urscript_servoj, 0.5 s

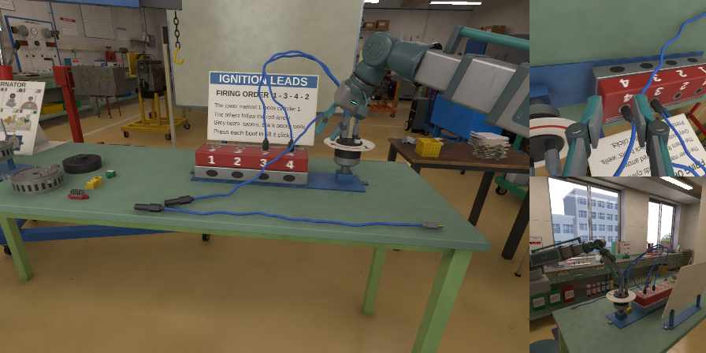R joints 49 104 61 52 7 -74 33, 507 -488 210, 41 -29 -87, 91 19 37, 31. Torso joints 582. Base. Camera 612 288 389, 7 -92 -38, -100 -9 3
servoj([0.8593, 1.8097, 0.061, 0.052, 0.1247, -1.2990, 0.5767])
rq_move(173)
set_torso([0.582])
set_base([0.000, 0.000, 0.0000])

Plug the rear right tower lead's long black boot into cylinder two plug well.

servoj([0.7776, 1.7671, 0.103, 0.093, 0.2143, -1.4052, 1.0011])
